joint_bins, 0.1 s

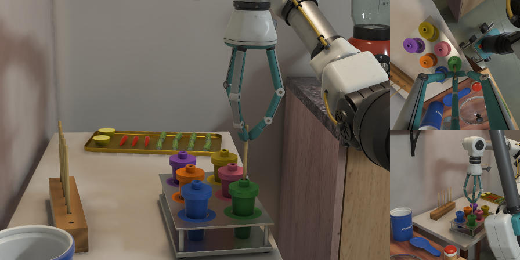R joints 2 124 54 125 -44 94 128, 355 -183 998, 1 2 -100, -34 94 2, 2, tips 0 -7 199, 7 3 200, -7 4 200. Torso joints 131. Camera 657 807 1301, -20 -94 -28, -98 21 1

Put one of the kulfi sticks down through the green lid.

126 127 127 131 126 125 129 0 128 128 128 128 128 128 128 129 128 128
